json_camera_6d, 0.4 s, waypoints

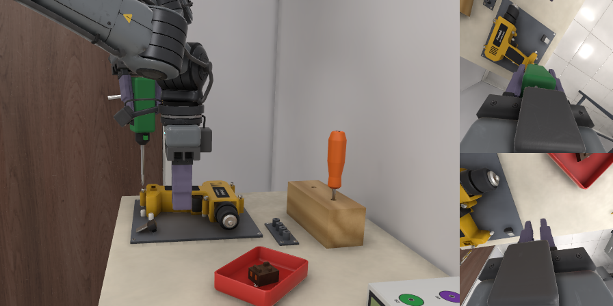R -77 74 690, -2 98 19, 18 19 -96, 18. L -171 -90 856, 14 98 -10, -86 7 -51, 46. Base. Camera 297, 2 -98 -19
{"right": {"position": [-0.077, 0.074, 0.690], "rotation": [0.984, -0.016, 0.178, 0.178, 0.195, -0.965], "gripper": 0.018}, "left": {"position": [-0.171, -0.090, 0.856], "rotation": [0.491, -0.159, -0.857, -0.860, 0.072, -0.506], "gripper": 0.046}, "base": [0.000, 0.000, 0.000]}

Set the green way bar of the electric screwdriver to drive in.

{"right": {"position": [-0.077, 0.074, 0.690], "rotation": [0.984, -0.016, 0.178, 0.178, 0.196, -0.964], "gripper": 0.018}, "left": {"position": [-0.171, -0.074, 0.859], "rotation": [0.484, -0.158, -0.861, -0.863, 0.072, -0.499], "gripper": 0.037}, "base": [0.000, 0.000, 0.000]}
